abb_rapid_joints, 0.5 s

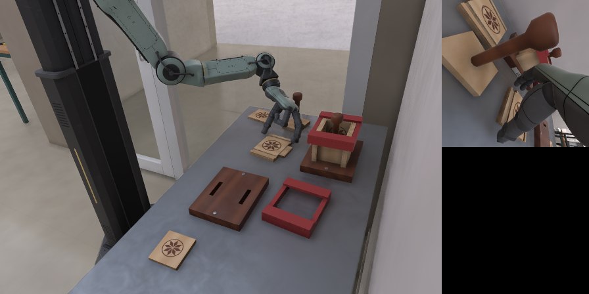R joints -38 19 70 -49 -86 47, 583 186 31, -9 -50 -86, 96 -27 6, 109, tips 20 -8 149, 30 120 150, 8 120 150, -13 48 79. Torso joints 751. Base. Camera 878 -772 635, -41 73 -54, 89 44 -9
MoveAbsJ [-38.5,19.2,69.9,-49.2,-86.5,46.9], vmax, fine, tool0;
g_MoveTo 108.9;
Set_thumb [19.5,-7.9,148.7];
Set_index [30.4,119.9,149.8];
Set_middle [8.2,120.3,149.8];
Set_ring [-13.3,48.2,79.3];
Set_torso [751.5];
Set_base [0.0,0.0,0.0];

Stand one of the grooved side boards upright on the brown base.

MoveAbsJ [-38.5,19.6,67.1,-49.3,-84.7,48.8], vmax, fine, tool0;
g_MoveTo 86.5;
Set_thumb [19.4,4.1,148.5];
Set_index [30.3,106.8,149.9];
Set_middle [8.2,108.0,149.8];
Set_ring [-13.3,47.6,78.8];
